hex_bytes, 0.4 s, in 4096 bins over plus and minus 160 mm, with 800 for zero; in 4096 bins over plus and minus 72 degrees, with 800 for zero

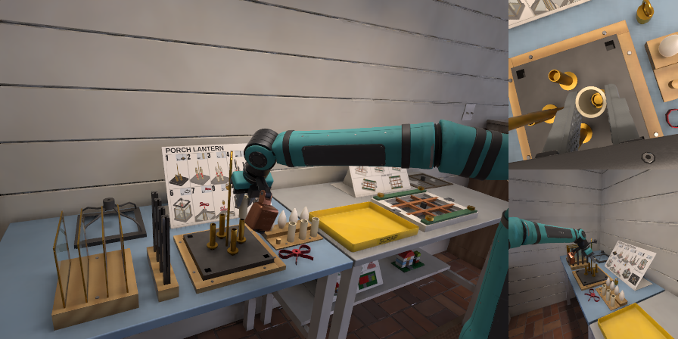R -3 377 824, -18 87 46, 93 0 37, 24. Base. Camera 555, 2 31 95, 100 -7 0

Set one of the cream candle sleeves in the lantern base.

7B38058A4800800800D2B800800800
